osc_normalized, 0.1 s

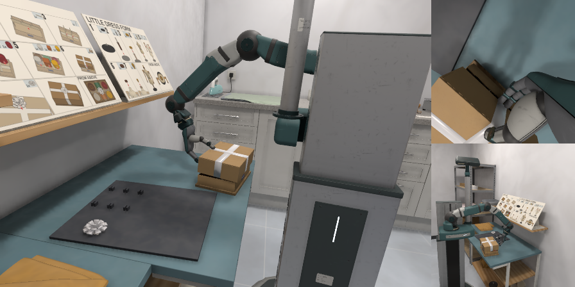R 63 448 92, -5 -94 -34, 2 34 -94, 48, tips 15 15 124, 21 77 125, 4 79 126. Base. Camera -864 167 439, 92 25 -30, 28 -96 6

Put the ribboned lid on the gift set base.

[-0.001, 0.000, -0.016, 0.000, 0.000, 0.000, 0.30, 0.000, 0.000, 0.000, 0.000, 0.000, 0.000, 0.000, 0.000, 0.000, 0.000, 0.000, 0.000]
